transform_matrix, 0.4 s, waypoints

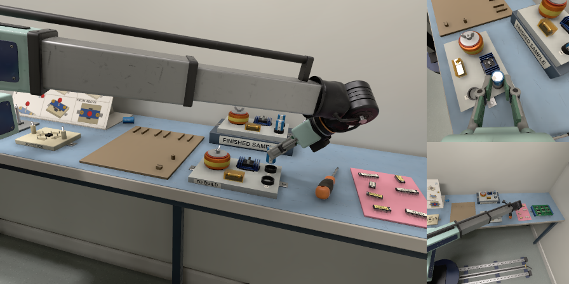R 714 448 79, -64 31 -71, 39 92 5, 23. Base. Camera 734 -294 388, -23 90 -38, 96 27 6
matrix: -0.665 0.386 -0.639 0.714 0.239 0.921 0.308 0.448 0.707 0.052 -0.705 0.079; gripper: 0.023
base: 0.000 0.000 0.000

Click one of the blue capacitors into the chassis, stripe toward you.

matrix: -0.643 0.426 -0.637 0.716 0.296 0.905 0.306 0.449 0.707 0.008 -0.708 0.072; gripper: 0.000
